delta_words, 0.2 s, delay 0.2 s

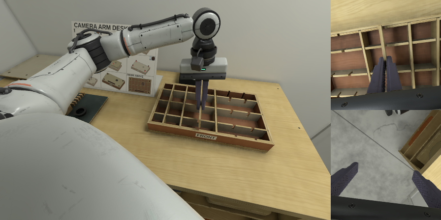R 451 298 -125, 0 100 0, -28 0 96, 128. L 127 363 374, 12 99 -9, -97 14 21, 5. Base. Head 41 46. Camera 459, 0 72 69, 100 0 0

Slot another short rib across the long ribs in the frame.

R right 0 L left 5 down 4 away 1 tipnear 1 ccw 1 close 5 B500500500
